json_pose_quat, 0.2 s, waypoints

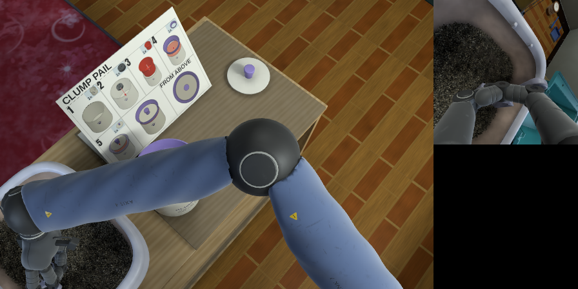R 764 202 153, -35 28 -89, -60 66 45, 0, tips 0 -3 165, 15 -26 117, -15 31 178. Base. Camera 444 -28 1173, 30 -26 -92, -65 -76 0
{"arm": {"position": [0.764, 0.202, 0.153], "rotation": [0.113, 0.358, -0.905, -0.201], "gripper": 0.000, "thumb": [0.000, -0.003, 0.165], "index": [0.015, -0.026, 0.117], "middle": [-0.015, 0.031, 0.178]}, "base": [0.000, 0.000, 0.000]}

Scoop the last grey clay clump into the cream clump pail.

{"arm": {"position": [0.786, 0.201, 0.116], "rotation": [-0.021, 0.385, -0.903, -0.188], "thumb": [0.000, 0.003, 0.162], "index": [0.015, -0.025, 0.120], "middle": [-0.015, 0.014, 0.173]}}
